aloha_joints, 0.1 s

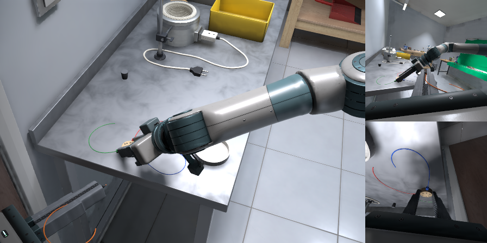R joints 86 17 -103 96 -139 59 76, 744 46 21, 64 24 -73, -35 94 0, 39. L joints 26 59 -34 112 144 -38 121, 561 175 154, 28 -96 0, -90 -26 34, 7. Torso joints 637. Camera 173 229 717, 61 -34 -71, -44 -90 6
[0.461, 1.033, -0.595, 1.958, 2.520, -0.665, 2.109, 0.06, 1.498, 0.295, -1.795, 1.675, -2.420, 1.037, 1.334, 0.30, 0.637]

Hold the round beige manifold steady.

[0.464, 1.035, -0.598, 1.958, 2.518, -0.665, 2.113, 0.00, 1.499, 0.295, -1.795, 1.675, -2.419, 1.037, 1.334, 0.22, 0.637]
